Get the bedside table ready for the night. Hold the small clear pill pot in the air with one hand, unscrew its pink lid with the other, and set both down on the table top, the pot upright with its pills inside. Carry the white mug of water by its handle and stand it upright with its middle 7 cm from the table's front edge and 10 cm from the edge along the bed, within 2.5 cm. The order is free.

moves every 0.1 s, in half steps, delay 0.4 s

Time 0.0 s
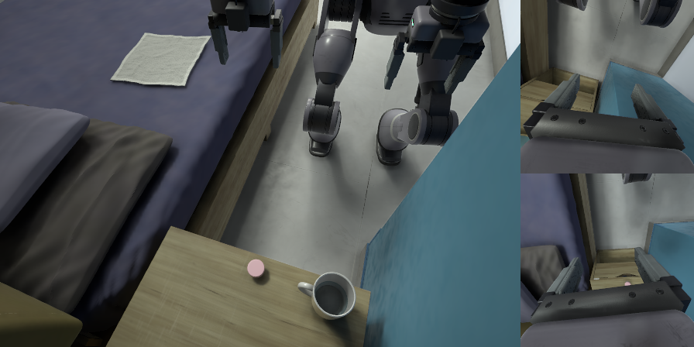C557 R488588369500600500598500480094e446541429 L563596354500600501598500479094e635548343

hold
R500504500 L500504500
R500512500e500512500 L500512500e500512500
R500526500e500526500 L500526500e500526500
R500538500e500538500 L500538500e500538500
R500546500e500542500 L500546500e500544500
R500554500e501548502 L500552500e501548502
R500550500e501546502 L500548500e501546502
R500542500e500540500 L500542500e500542500
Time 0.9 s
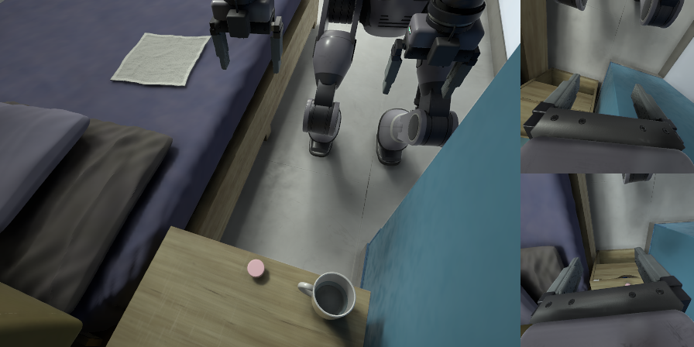C557 R488592369500600500598500480094e446544429 L563600354500600501598500479094e635551343

R500540500e500540500 L500542500e500542500
R500540500e500540500 L500540500e500540500
R500536500e500538500 L500538500e500538500
R500538500e500540500 L500540500e500540500
R500542500e500542500 L500542500e500542500
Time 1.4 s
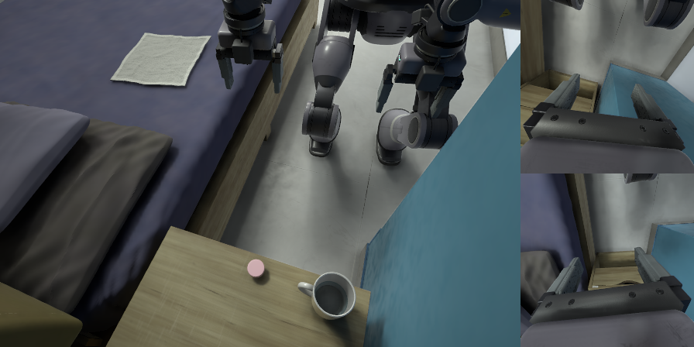C557 R488604369500600500598500480094e446555429 L563613354500600500598500479094e635562343

R500544500e500542500 L500542500e500542500
R500540500e500540500 L500540500e500540500
R500538500e500540500 L500538500e500538500
R500536500e500538500 L500536500e500538500
R500536500e500538500 L500536500e500538500
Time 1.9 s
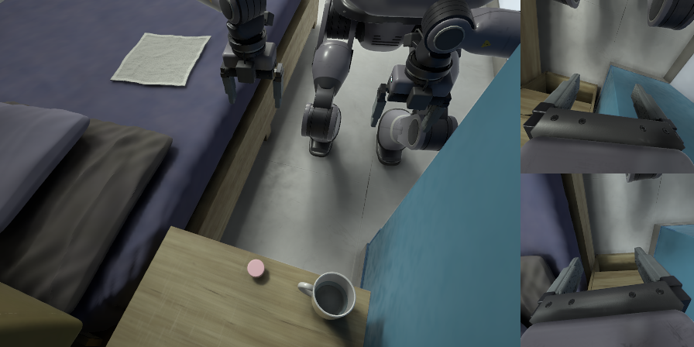C557 R488614369500600500598500480094e446566429 L563622354500600501598500479094e635573343

R500536500e500538500 L500538500e500538500
R500536500e500538500 L500536500e499538498
R500528500e499536498 L500528500e499534496
R500516500e499524498 L500516500e499522498
hold
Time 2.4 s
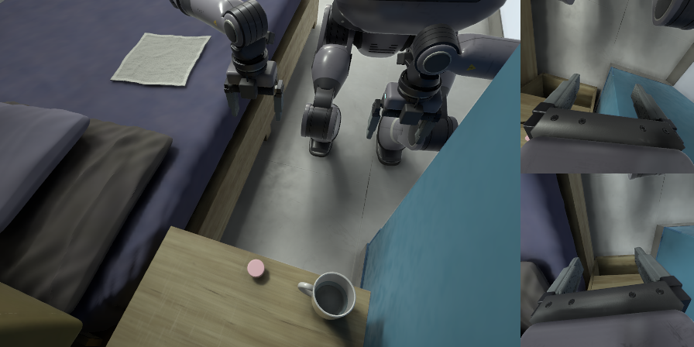C557 R488625369500600500598499480094e446576429 L563633354500600501598500479094e635583343

hold
hold
hold
L500500500
R499502493
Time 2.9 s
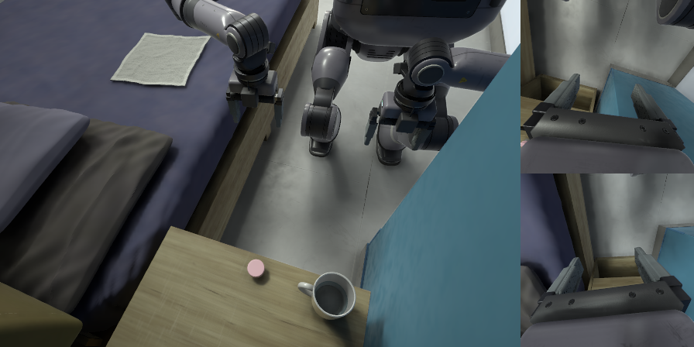C557 R488629369500600500598500480094e446583429 L563638354500600501598500479094e635590343

R498500481498500501500
R498500460496500501494
R498500434493500501500
R498500409491500502487
R497498386490500503500
R497498370488500505493
R496496366487500503500
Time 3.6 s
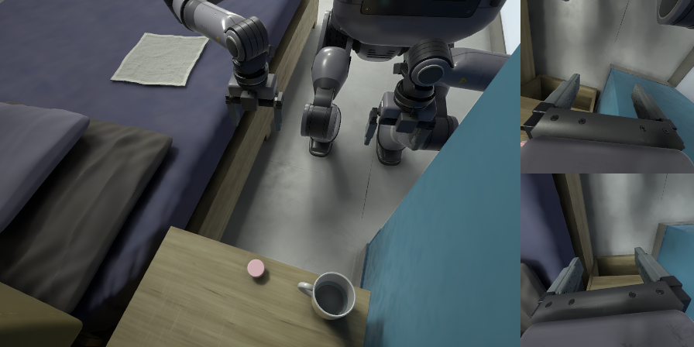C557 R487630366500600499598500480094e447585426 L563638354500600501598500479094e635590343

R495496364487500503493
R495496364485500504500
R496498366485500504496e555482419
R495498367485500504500
R495504377485500504500
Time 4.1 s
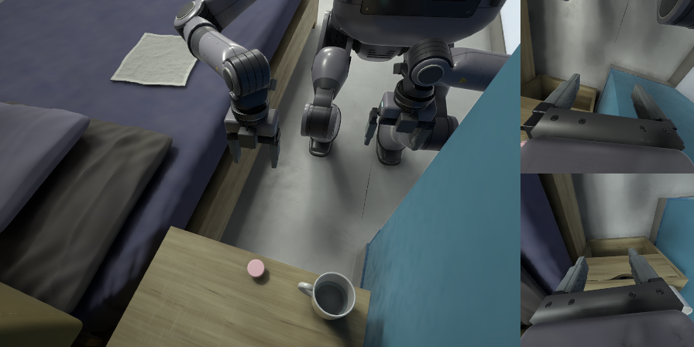C557 R487629336498599490598500480074e457590405 L563638354500600500598500479094e635590343

R496516394487498503500
R494528417490500503500
R496534441490500503500
R496532464
R498526481
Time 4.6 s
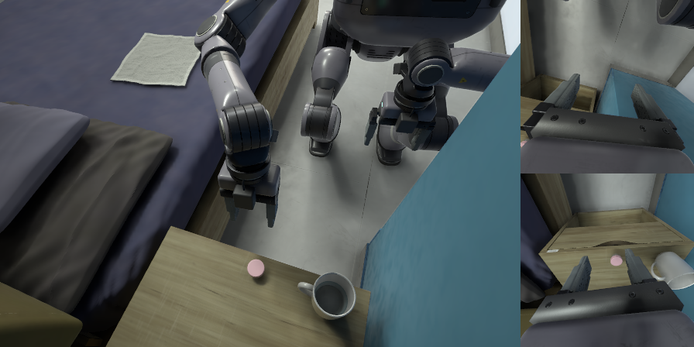C557 R487629302496598480598500480063e473586383 L563638354500600501598500479094e635590343

R498516491496500501500
hold
hold
hold
hold
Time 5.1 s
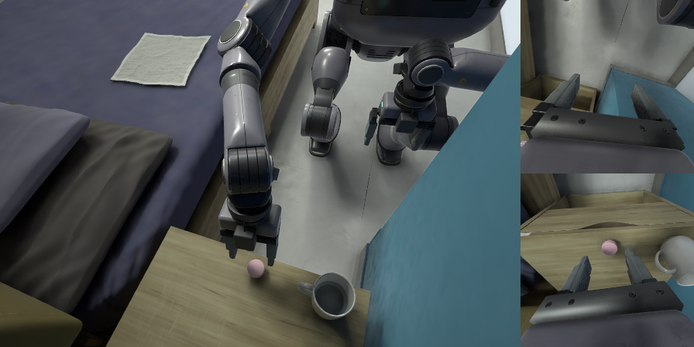C557 R487636288495597474598500480063e484584375 L563638354500600501598500479094e635590343

R502508496
R502516493500500500496
R504528489
R501534489500500500489
R501536492
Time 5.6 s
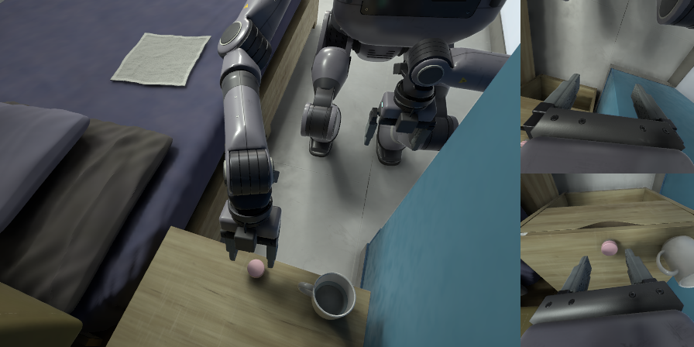C557 R487638288495596473598500480063e484585375 L563638354500600501598500479094e635590343

R499530496500500500469
R500524500
R500518500
R500518503
hold
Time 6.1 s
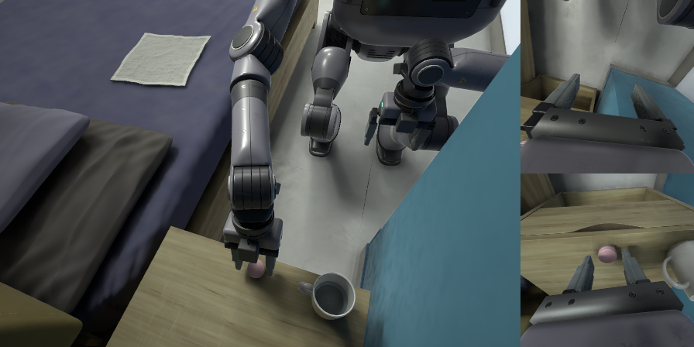C557 R487645285495596473598500480038e490586373 L563638354500600501598500479094e635590343

hold
hold
hold
hold
hold
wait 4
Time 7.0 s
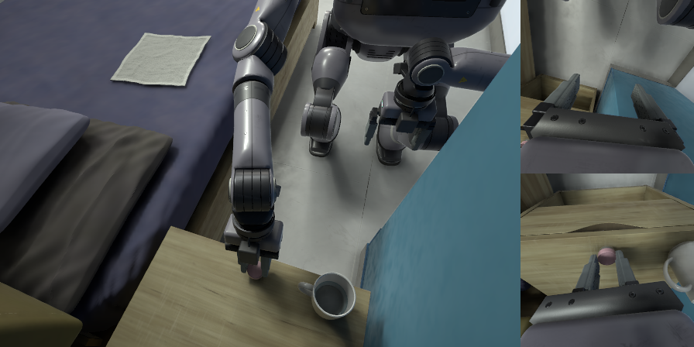C557 R487646285495596472598499481031e491586372 L563638354500600500598501479094e635590343

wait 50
R498516507503502500513
R498514507
R498514504
R498516501
R499512498
hold
hold
hold
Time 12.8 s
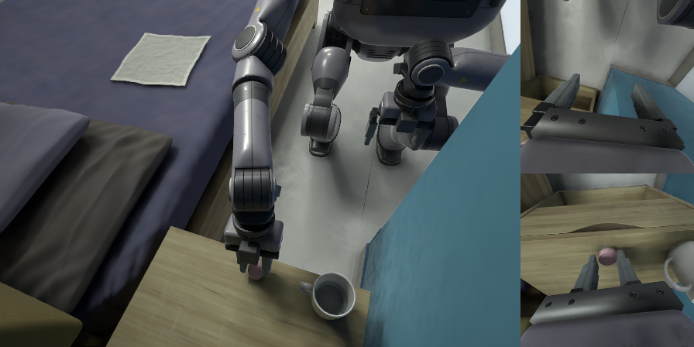C557 R487646285495596472598499480035e491586372 L563638354500600500598500479094e635590343

hold
hold
hold
hold
R498496501500500500503
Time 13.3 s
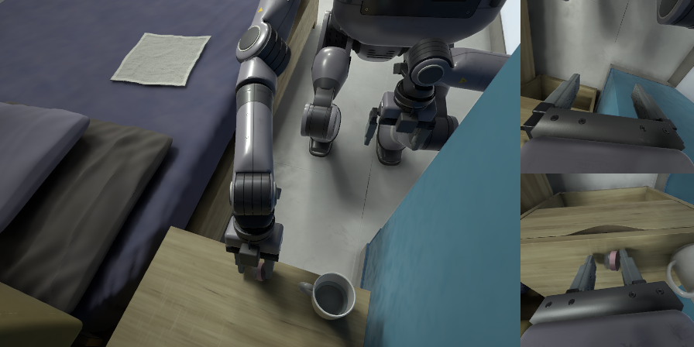C557 R487648285495596473598500480044e493586371 L563638354500600501598500479094e635590343

R496490501500500500506
R488486502
R484484503500504500500
R479486506500506500500
R479490506500508500500
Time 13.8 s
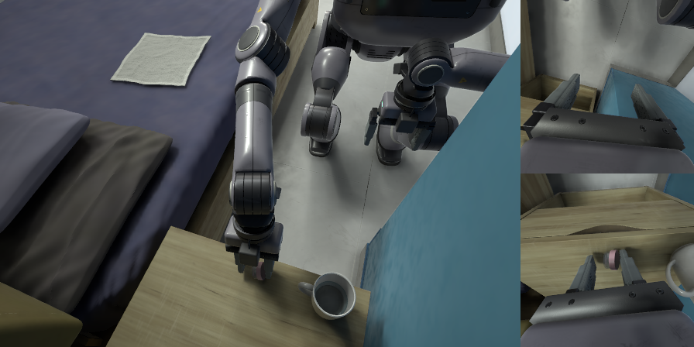C557 R487648285495596473598500480044e493586372 L563638354500600501598500479094e635590343

R477494506500508500500
R477496506500508500500
R481498505500506500500
R490500503
R494500502500502500500
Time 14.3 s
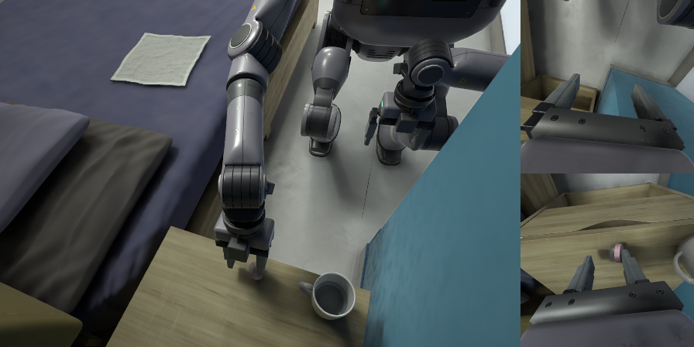C557 R483644286494596473597500476050e489585373 L563638354500600501598500479094e635590343

hold
hold
hold
R502496499
R504490499501498502500
